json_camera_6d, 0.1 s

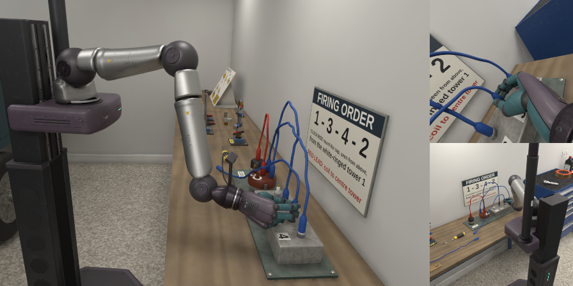R 201 168 851, 87 13 48, 42 32 -85, 8, tips 19 37 123, 25 62 126, 7 60 125, -10 43 56, -22 41 51. Base. Camera 1329, 5 -95 -32
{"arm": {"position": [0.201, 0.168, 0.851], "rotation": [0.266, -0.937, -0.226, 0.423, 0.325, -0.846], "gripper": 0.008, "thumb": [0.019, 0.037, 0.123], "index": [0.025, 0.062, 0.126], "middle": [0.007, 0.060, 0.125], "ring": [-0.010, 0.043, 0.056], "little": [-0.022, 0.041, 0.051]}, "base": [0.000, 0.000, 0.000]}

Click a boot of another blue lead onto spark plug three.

{"arm": {"position": [0.197, 0.178, 0.864], "rotation": [0.294, -0.928, -0.231, 0.427, 0.344, -0.836], "gripper": 0.000, "thumb": [0.024, 0.085, 0.089], "index": [0.018, 0.030, 0.110], "middle": [0.004, 0.034, 0.109], "ring": [-0.010, 0.043, 0.056], "little": [-0.021, 0.041, 0.051]}, "base": [0.000, 0.000, -0.001]}
